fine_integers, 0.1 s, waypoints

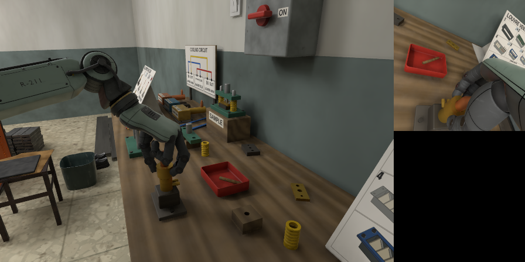R 500 262 113, 0 1 -100, 98 -21 0, 32, tips 19 30 148, 31 81 150, 8 81 149, -13 52 68. Camera 562 -252 396, 4 93 -35, 100 -5 -3
49984,26186,11313,-24417,-19708,-144,3211,1930,2982,14823,3100,8109,14979,804,8096,14949,-1349,5196,6761

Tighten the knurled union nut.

50005,26136,11349,-27236,-15669,-22,1856,2166,5737,14031,2881,6718,14595,770,6787,14459,-1348,5204,6763
